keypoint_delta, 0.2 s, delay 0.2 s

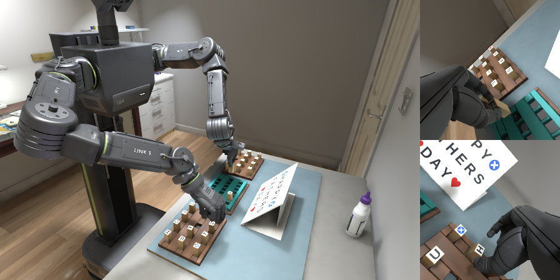R 12 513 520, 0 100 0, 94 0 -33, 22, tips 13 15 104, 13 64 105, 5 36 62, -8 33 55, -18 33 50. L 86 481 764, 0 100 0, -46 0 -89, 4, tips 13 -29 104, 13 -52 104, 5 -38 53, -8 -36 47, -18 -35 43. Base. Camera 588, 0 45 89, 100 -1 0

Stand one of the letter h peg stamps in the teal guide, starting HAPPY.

R499513499519500494483500507t500513500i501487500m500500500r500500500l500500500 L501513500502500503498500495t501490496i502508498m500500500r500501500l500500500 B500500500
